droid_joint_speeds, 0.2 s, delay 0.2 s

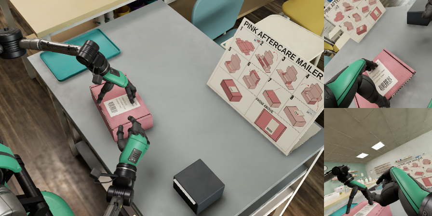R joints 70 85 -96 121 67 42 52, 464 -173 1002, 33 93 -17, 75 -15 64, 15, tips 15 25 124, 15 68 125, 6 43 74, -10 40 66, -21 39 59. L joints 79 26 -69 95 60 -81 42, 521 -8 919, -23 0 -97, -90 39 21, 96, tips 15 12 123, 21 -106 124, 4 -105 125, -13 -107 122, -28 -105 102. Torso joints 228. Base. Camera 159 -770 1895, 38 50 -78, 80 -60 0

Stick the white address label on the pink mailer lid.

[0.00, 0.01, 0.00, 0.02, 0.00, 0.00, -0.01, 0.84, 0.000, 0.000, 0.000, 0.000, 0.000, 0.000, 0.000, 0.000, 0.000, 0.000, 0.000, 0.000, 0.000, 0.000, 0.000, -0.07, 0.23, 0.04, 0.55, -0.01, -0.15, 0.28, 0.00, 0.000, 0.000, 0.000, 0.000, 0.000, 0.000, 0.000, 0.000, 0.000, 0.000, 0.000, 0.000, 0.000, 0.000, 0.000, 0.001, 0.000, 0.000, 0.00]
